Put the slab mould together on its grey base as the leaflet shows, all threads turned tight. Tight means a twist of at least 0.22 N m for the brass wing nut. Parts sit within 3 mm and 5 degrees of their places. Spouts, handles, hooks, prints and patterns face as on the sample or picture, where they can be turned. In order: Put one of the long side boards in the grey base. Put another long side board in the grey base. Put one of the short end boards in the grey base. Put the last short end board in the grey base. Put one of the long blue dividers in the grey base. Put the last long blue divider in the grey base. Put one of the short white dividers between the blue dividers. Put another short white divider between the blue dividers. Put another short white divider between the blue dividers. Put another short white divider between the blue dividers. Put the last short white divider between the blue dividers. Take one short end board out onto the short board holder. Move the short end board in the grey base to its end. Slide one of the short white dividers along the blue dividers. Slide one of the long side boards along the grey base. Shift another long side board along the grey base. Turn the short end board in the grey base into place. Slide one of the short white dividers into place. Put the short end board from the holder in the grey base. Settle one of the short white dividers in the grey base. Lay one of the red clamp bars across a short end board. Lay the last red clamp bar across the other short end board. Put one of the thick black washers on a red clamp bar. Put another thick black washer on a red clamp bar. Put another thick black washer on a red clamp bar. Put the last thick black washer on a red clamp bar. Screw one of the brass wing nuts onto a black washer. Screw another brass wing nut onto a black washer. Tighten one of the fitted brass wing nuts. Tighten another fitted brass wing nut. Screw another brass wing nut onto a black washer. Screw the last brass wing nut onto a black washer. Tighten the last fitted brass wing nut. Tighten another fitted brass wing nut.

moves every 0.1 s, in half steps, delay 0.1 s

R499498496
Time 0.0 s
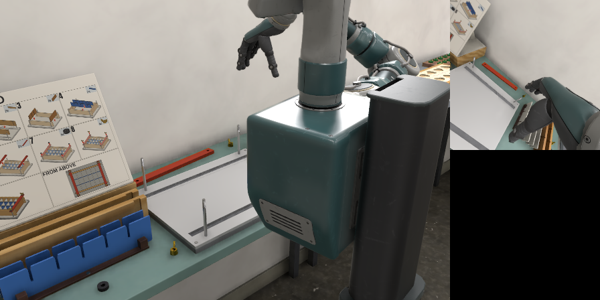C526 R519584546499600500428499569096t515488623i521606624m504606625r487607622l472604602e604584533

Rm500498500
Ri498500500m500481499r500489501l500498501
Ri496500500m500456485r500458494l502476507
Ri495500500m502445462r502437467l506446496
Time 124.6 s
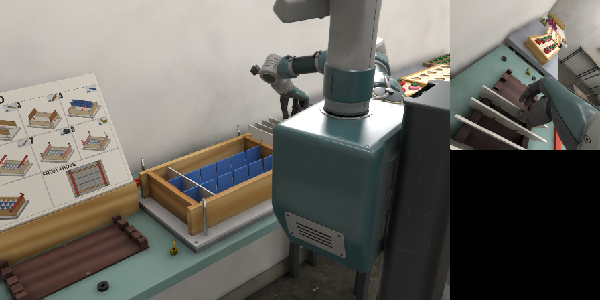C526 R552647611499600500578501563013t515533624i524560625m506561625r490540566l479539559e588578534

R501512496
R501516496
R501518496499502503500
R501520496
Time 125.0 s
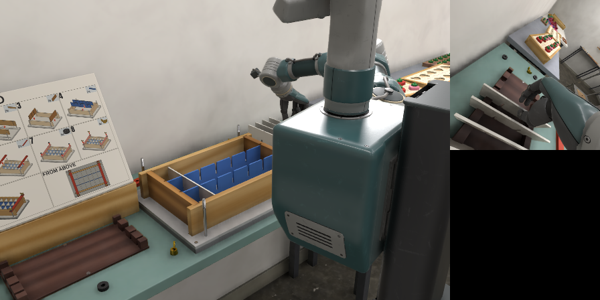C526 R552650611499600500578501563013t515533624i524560625m506561625r490540566l479539559e588579534

R501520496
R501518496
R503512497
R501506497
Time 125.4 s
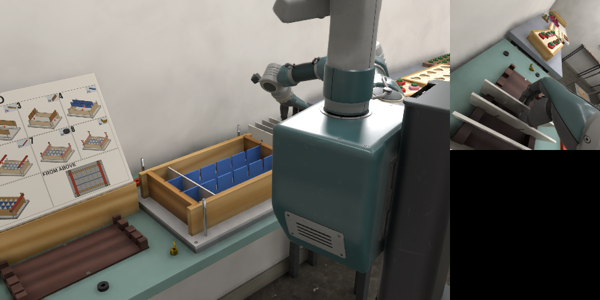C526 R552654611498600499578502562013t515533624i524560625m506561625r490540566l479539559e587581535

hold
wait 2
Rt501509499i497492499m498494500
hold
Rt501507500i498493499m498495500
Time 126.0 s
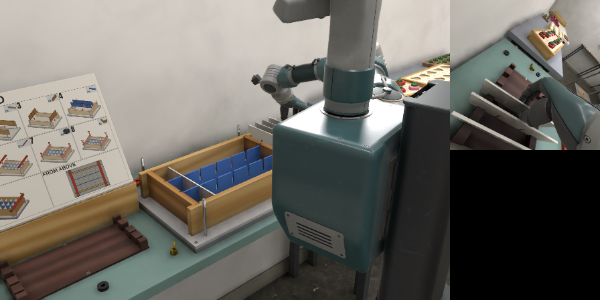C526 R552655611498600499578502562010t515534624i523559625m506560625r490540566l479539559e587581535

Rt500504500i499495499
Rt500506499i499493498m499498500
Rt500508498i499491498m500497500
Rt501511497i499489497
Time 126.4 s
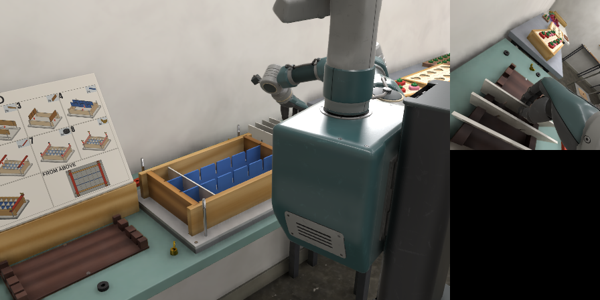C526 R552655611498600499578502562001t515539625i521554625m504555625r490540566l479539559e587581535

Rt501513496i499489496m500496499
Rt502515495i499489495
Rt502518493i500494497m500497498
R501500496
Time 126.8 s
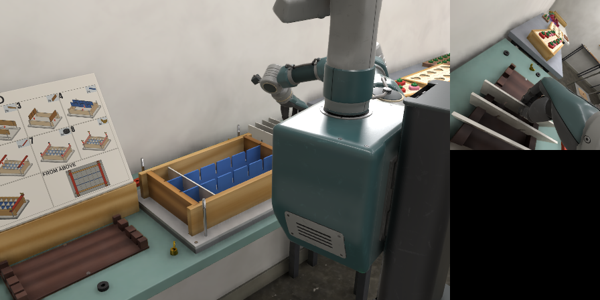C526 R552655611498600499578502562000t515539625i520552625m503554626r490540566l479539559e587581535

hold
Rt499502499i500497498m501499499
R501494497i500495498
R501488497t500503498i500494497m502498498
R501476496t500507497i500492496m501497498e498488501
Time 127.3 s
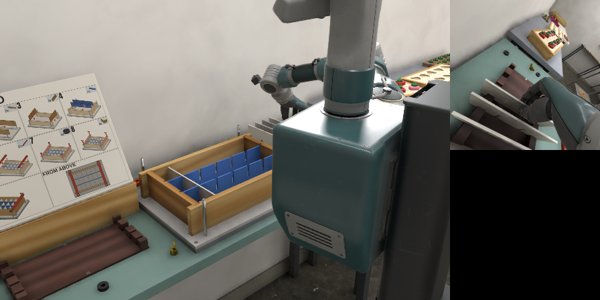C526 R552655611498600499578502562001t515539624i521554625m504555626r490540566l479539559e587581535

R501462496t501510496i499491495
R499444496t501513496i499490496m499498500
R498430494
R494424487
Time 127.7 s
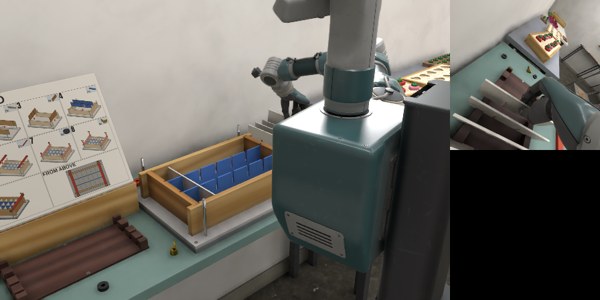C526 R552647611498600499578502562000t515539624i521552624m505554625r490540566l479539559e588578534

R484424476t500504500i499500501m500499500
R470434459t501506499
R460444446t502509498i498499500m499497499e503476495
R452456433t502511496i498496498m499496498
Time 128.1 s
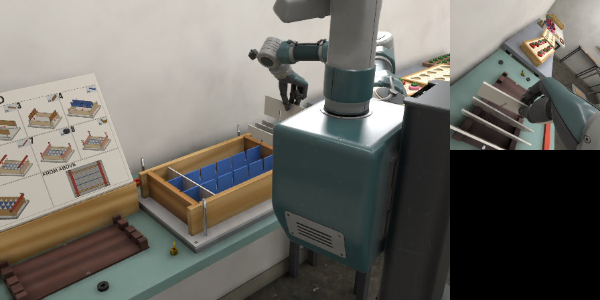C526 R548632606498600499578502562001t514539625i521554625m504556626r490540566l479539559e591574533

R444466423t502512495i499495497m500495497
R439472419t503513494i501494497
R438474417e482484502
R438476417e475480501
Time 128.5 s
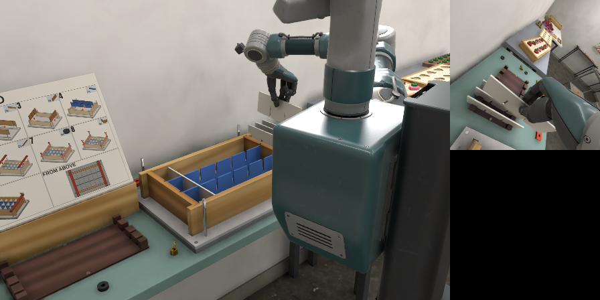C526 R537624591498600500578502562000t515541624i520556625m503554625r490540566l479539559e590570533

R438478417498500501500
R436486415
R436494415
R436500415e450476501
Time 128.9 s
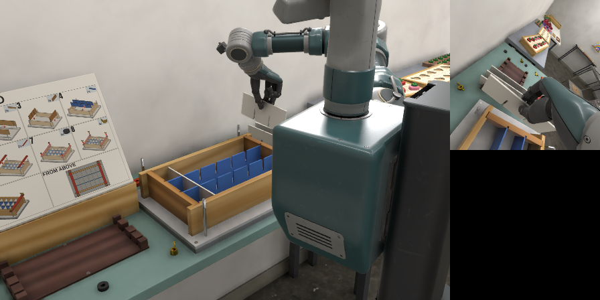C526 R523620573497600499578502562000t516541623i521556625m504554625r490540566l479539559e584566533

R434504416e442466497
R434506416e438474496
R436510415499498503500e437472493
R438510417e434474489
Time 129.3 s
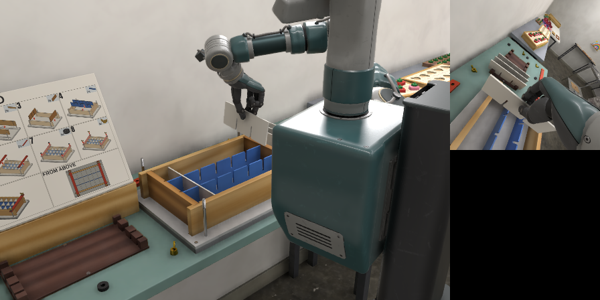C526 R509621555498600499578502562000t516541623i521556625m504554625r490540566l479539559e571561533

R438510417500500500500e429482489
R438514417e421478481
R439516419e422480479
R447516426e431494482
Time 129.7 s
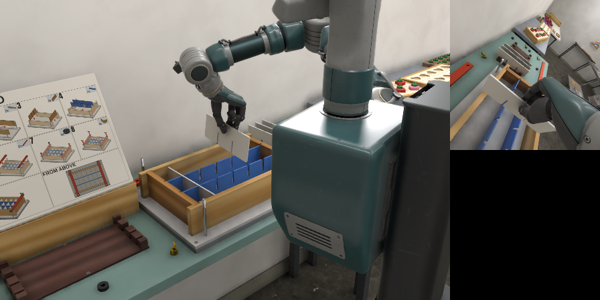C526 R495624537497600499578503563000t516541623i521556625m504554625r490540566l479539559e555555530

R457518438e443504485
R470516457e455496483
R481512472e467486481
R489508485e482490489
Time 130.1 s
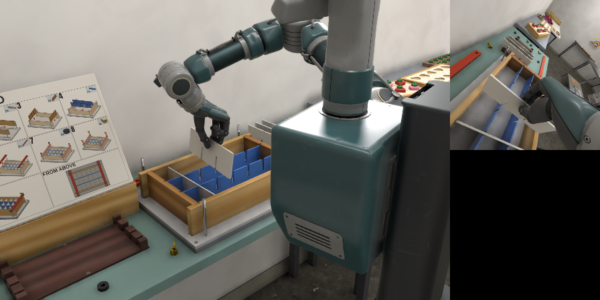C526 R485628524497600499578503563000t516541623i521556625m504554625r490540566l479539559e542554526

R498506492
hold
hold
R499498498
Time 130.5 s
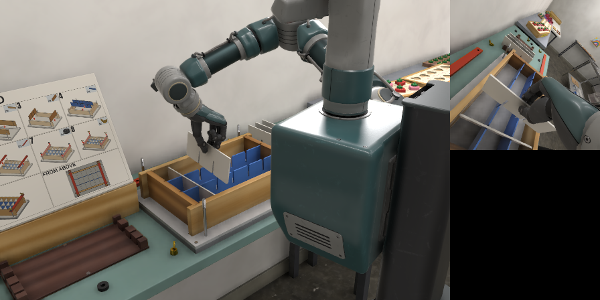C526 R484629522497600499578503563000t516541623i521556625m504554625r490540566l479539559e540552524

hold
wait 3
R499500496501500497500
R499502496505496494500
R498504494506494494500
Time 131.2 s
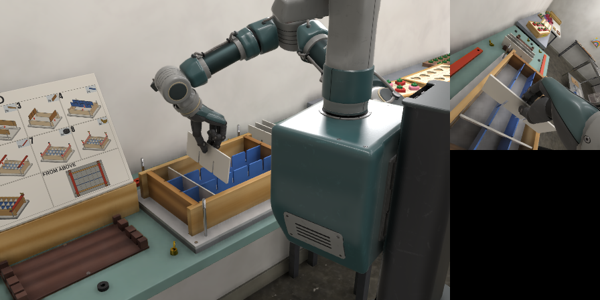C526 R484629522498600499578502563000t516541623i521556625m504554625r490540566l479539559e539552524

R498502494506494494500
R498502494505494494500
R499504496504494492500
R499504496506494492500
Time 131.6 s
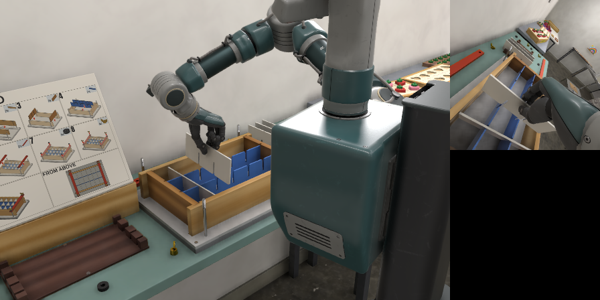C526 R483630522502600503575496566000t516541623i521556625m504554625r490540566l479539559e536552523

R496502495506494494500
R496502495506494494500
R499506496505494494500
R501508496
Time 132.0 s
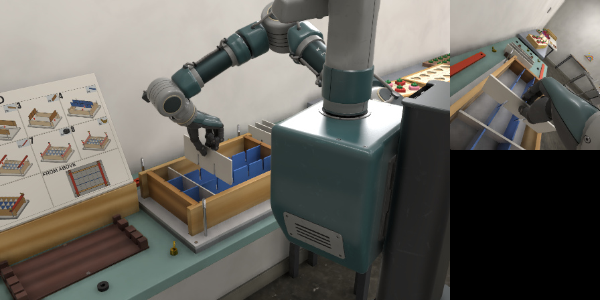C526 R483631522507599508571489569000t516541623i521556625m504554625r490540566l479539559e533553521

R501508497
R499508498
R499510498
R499510496
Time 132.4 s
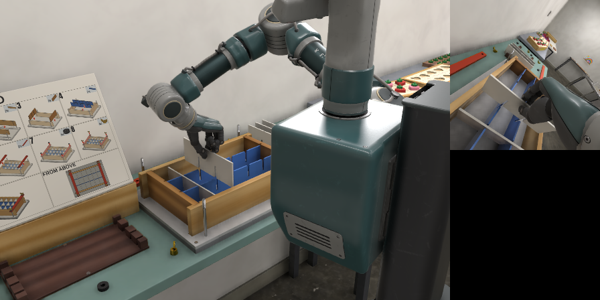C526 R483633522509599508570488570000t516541623i521556625m504554625r490540566l479539559e532554521

R501508496
R501506497
hold
hold
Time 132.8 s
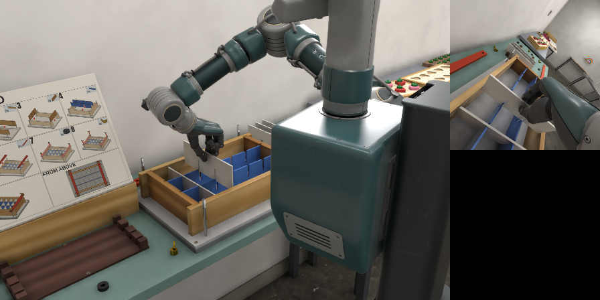C526 R483635522509599508570488570000t516541623i521556625m504554625r490540566l479539559e531555521

hold
R499504496
R501512496501498497500
R501524496
R501532496
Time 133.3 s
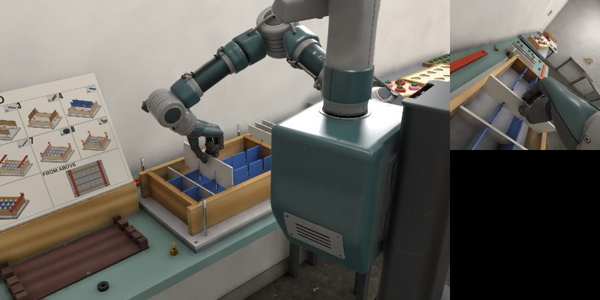C526 R483637522509599509570487571000t516541623i521556625m504554625r490540566l479539559e530556521

R499536498
R501538497e487518498
R501536497
R501532497
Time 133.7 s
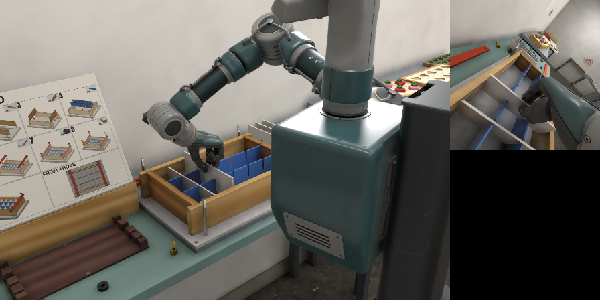C526 R483645522510599509569487571000t516541623i521556625m504554625r490540566l479539559e528560521

R500524500
R502518499
R501510497
R501504496500502500500
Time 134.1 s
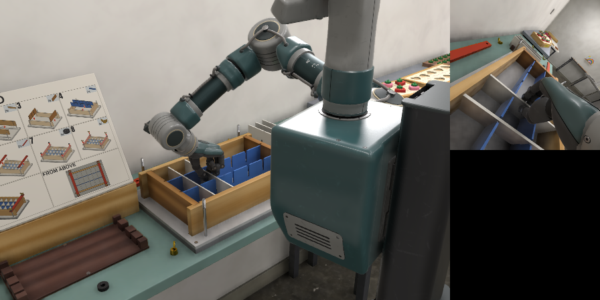C526 R483651522510599509569487571000t516541623i521556625m504554625r490540566l479539559e526563521

hold
hold
Rt499500500i500497499m500500501
R499500498t499500500i500499500m500500501
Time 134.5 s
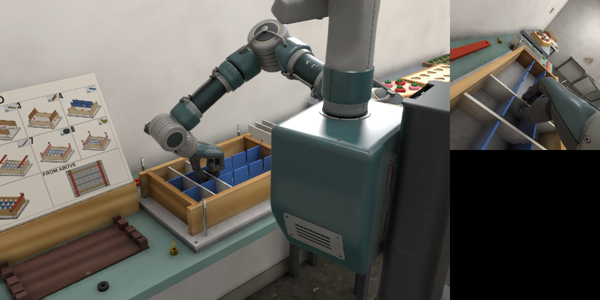C526 R483651522510599509570487570000t516541623i521556625m504554625r490540566l479539559e526564521

Rt501500500i500501500m500501500
R501498497t501500500i500501500m500501499
R501496497t500499500i500502500m500502499
R501490497t500498500i500502500m500502500
R501478497
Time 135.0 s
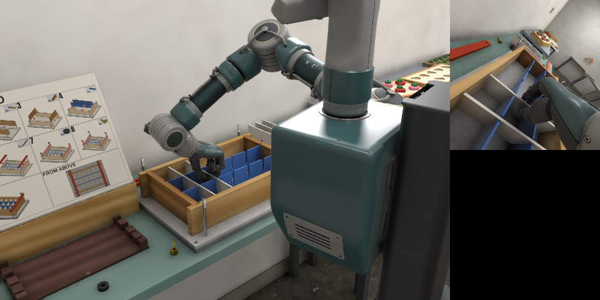C526 R483651522510599509570487570003t516539624i521558625m503556625r490540566l479539559e526564521

R502466499t500497500m500502500
R506456506t500497500i501501500m501502500
R513454515t499497500i502501500m502502500
R525458532501502502500t499497500m502502500
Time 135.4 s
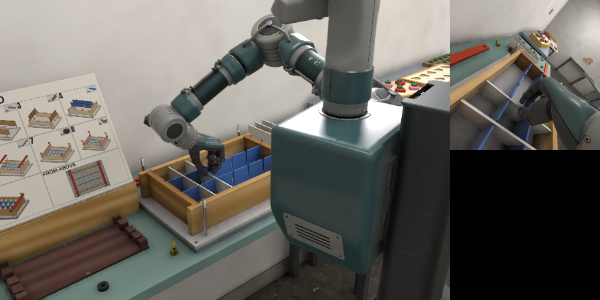C526 R484645523510599509570487570008t516536624i521559625m504559625r490540566l479539559e529560522

R534468548e552478517
R546484565499502503500t500499501m501501500e562486522
R554496577497504503500e569498526
R560502584497504503500e575504527
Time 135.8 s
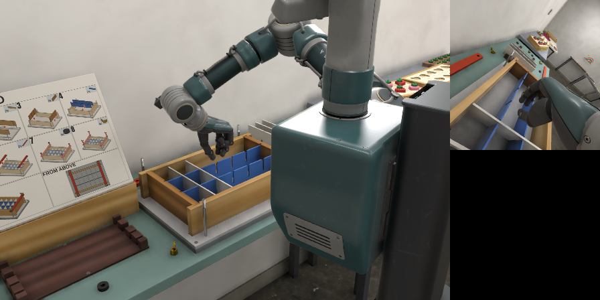C526 R491638533508599508571488570012t515533624i523560625m506561625r490540566l479539559e540556526

R562504583499504503500e572510523
R561502581499504504500e577522524
R561502581499504504500e581532523
R564502583499504503500e579538519
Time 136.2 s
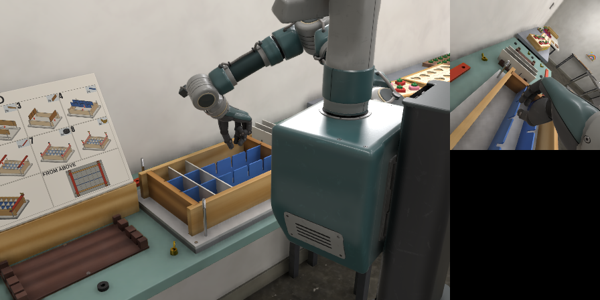C526 R504639552506600506573492567012t515533625i523560625m506561625r490540566l479539559e557558531

R566502582499504503500e571536513
R565502580499504503500e569532507
R565502580499502504500e563536505
R565504580499502504500
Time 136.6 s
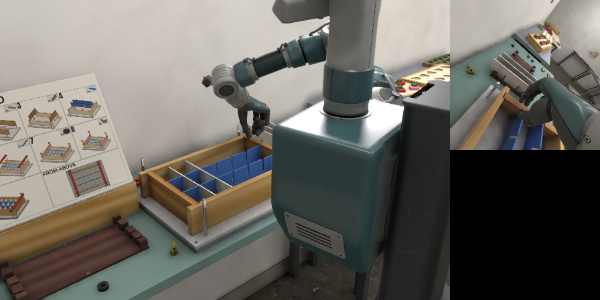C526 R518639571503600503575495565012t515533625i523560625m506561625r490540566l479539559e573565534

R565506580499502503500e544530501
R565506578499504503500e537530499
R565508578499504503500
R558508572499502504500
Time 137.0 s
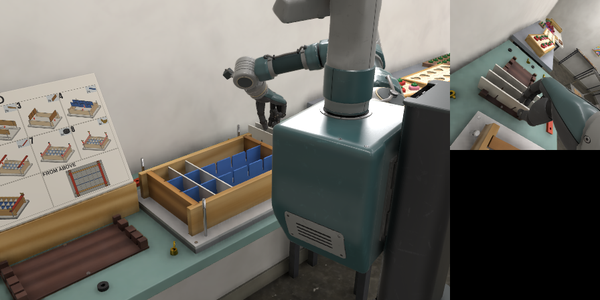C526 R532641589501600501577498564012t515533625i523560625m506561625r490540566l479539559e584572534

R551512562
R540514546501500502500
R527512531
R514508517501502502500
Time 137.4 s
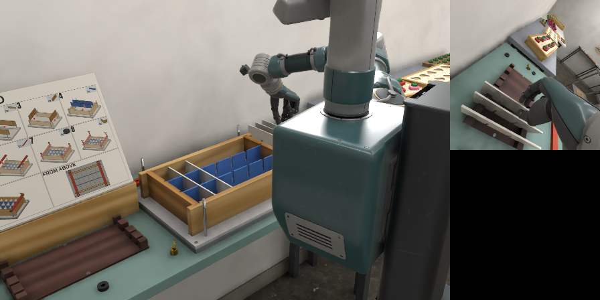C526 R544644603499600500578501563012t515533625i523560625m506561625r490540566l479539559e587575534

R506506505
R501504497500500500500
hold
hold
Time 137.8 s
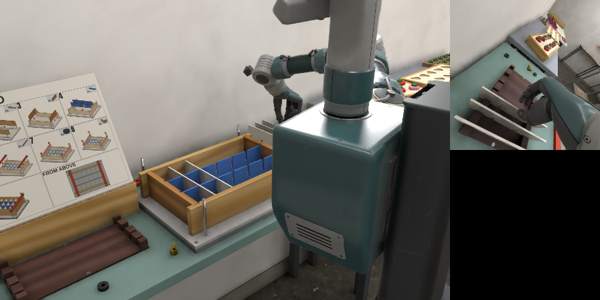C526 R546646606498600500578502563012t515533625i523560625m506561625r490540566l479539559e587576534

hold
R499500496
R499504496
R501512496
R501518496
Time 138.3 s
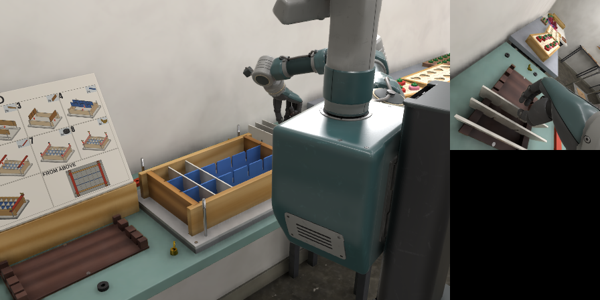C526 R545647606498600500578502563012t515533625i523560625m506561625r490540566l479539559e586576534

R501522496
R501522496
R501520496
R501518497
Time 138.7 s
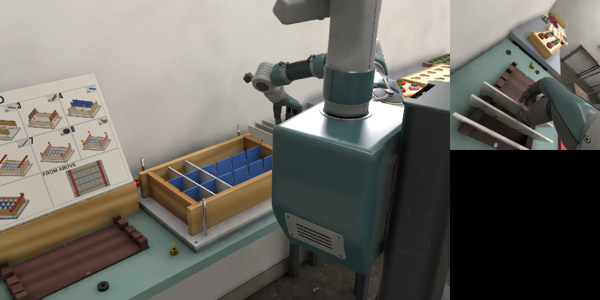C526 R545652606498600500578502563012t515533625i523560625m506561625r490540566l479539559e586578535

R501512497
R501508496
hold
hold
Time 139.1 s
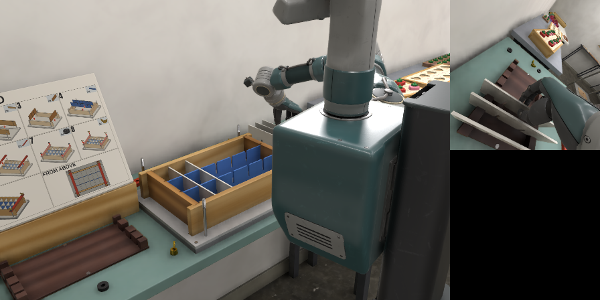C526 R546655605498600500578502563012t515533625i523560625m506561625r490540566l479539559e585580535

hold
Rt501508499i498492499m498494500
hold
hold
Rt500504499i499495499
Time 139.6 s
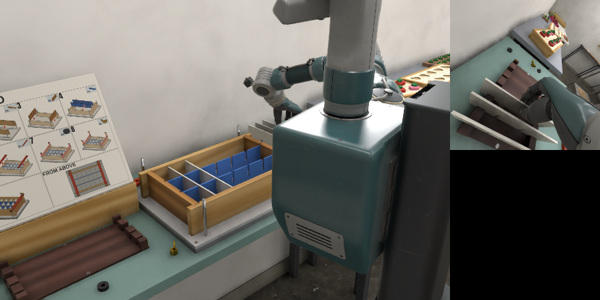C526 R546655605498600500578502563002t516538624i522555625m504556625r490540566l479539559e585580535

Rt500507499i499493498
Rt500509498i498491497m500498500
Rt501512497i499490496m500499500
Rt501514495i499492496
Rt502515493i500493496m500499499
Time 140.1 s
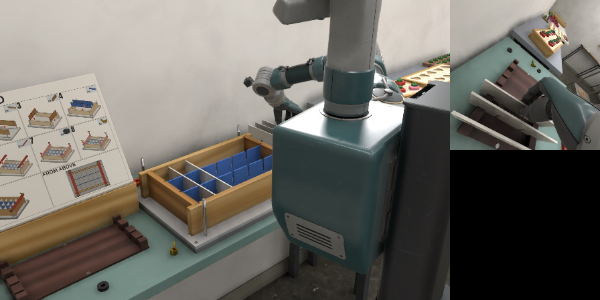C526 R546655605498600500578502563000t515539625i520553625m504555626r490540566l479539559e585580535

hold
hold
hold
R499492498
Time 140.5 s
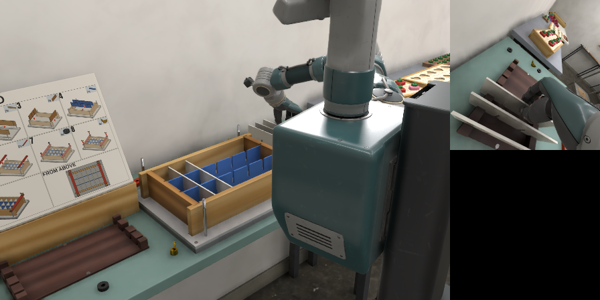C526 R546655606498600500578502563000t515541623i520555625m504556625r490540566l479539559e585580535

R499486498
R501476496
R501462496
R501442496
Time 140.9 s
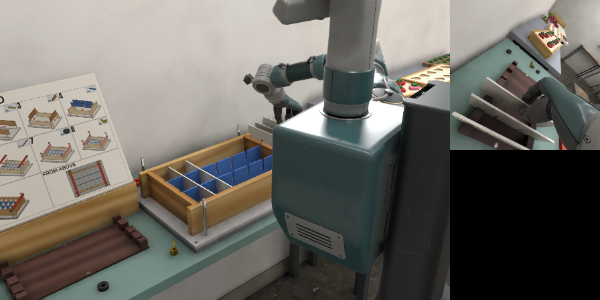C526 R546652605498600500578502563000t515541623i520555625m504556625r490540566l479539559e586579535

R498428494
R491422486t500500501i501494499m500496499e507474496
R482424476i501492498m500495499e499474498
R468432460t500502501i500490497m500493498e499474496
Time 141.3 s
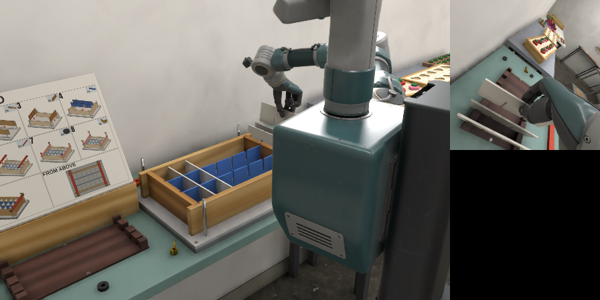C526 R544636604498600500578502563001t515539624i521554625m504556626r490540566l479539559e588574534

R458442446500502500500t501506499i499489496m500494498
R447454433t501512498
R440462422t502517495i498493497m500497498
R437468419
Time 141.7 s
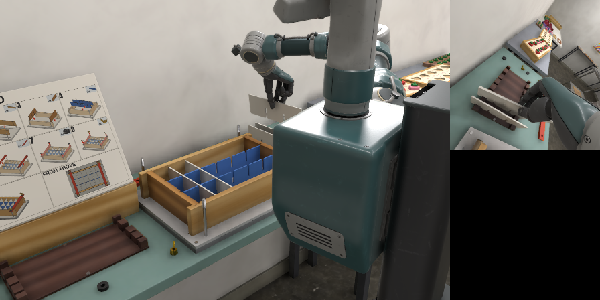C526 R534625592498600500578502562000t514536626i522550624m504553625r490540566l479539559e588570533

R437470419500502500500e467478502
R437476415t501507496i501502500m501502500e463478501
R439482412t501507494i502505500m502502500e463484501
R443492411t501506493i503506500m502502499e458484501
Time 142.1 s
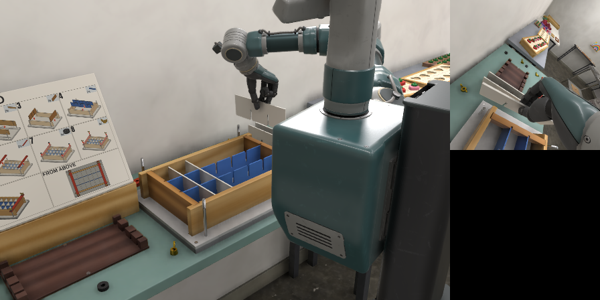C526 R521619574498600501579501561001t514539625i521554625m504555626r490540566l479539559e582565533

R445498411t502509493i502501499m502499499e455474497
R446506408498498501500t502508496i500494498m500497498e453476496
R445512406t501507498i498489497m499494498e448476493
R448518407e441476491
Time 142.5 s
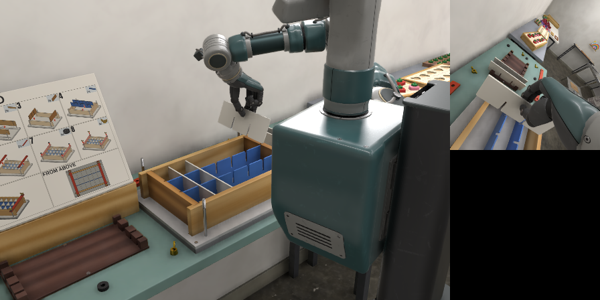C526 R509620555498600500578501562000t515543620i523557625m506557625r490540566l479539559e572560533

R449520411i497494499m498497500e441484491
R456522421i497491498m498496500e446496494
R464524434498498501500i497490497m499494499e451494490
R474522452i499486495m500493498e460486487
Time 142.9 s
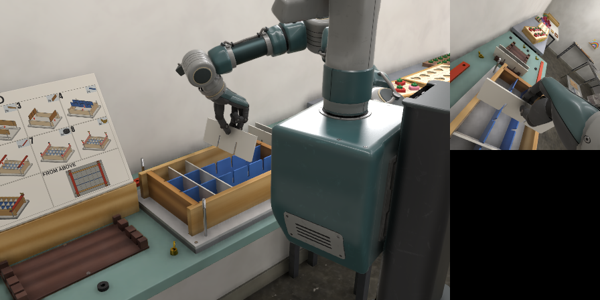C526 R498625537498600500578501562000t514541621i520555626m503555626r490540566l479539559e559557531

R483518467i501484493m502493497e472488490
R493512483i501486494m503494496e484498497
R498508494e496506501
hold
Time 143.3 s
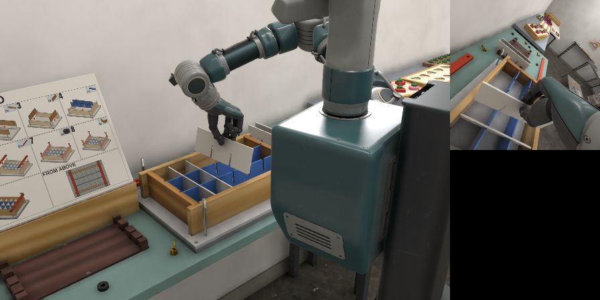C526 R495629531498600499578502563000t514539622i521552625m505554626r490540566l479539559e552555529

hold
hold
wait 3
R499498496501502497500
R499498496505502496500
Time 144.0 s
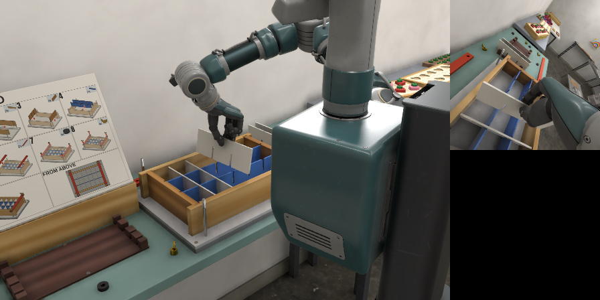C526 R495629531498600499578502563000t514539622i520552625m506553625r490540566l479539559e552555529

R498500494508502493500
R500500494510504491500
R499500496510504491500
R499500496512504490500
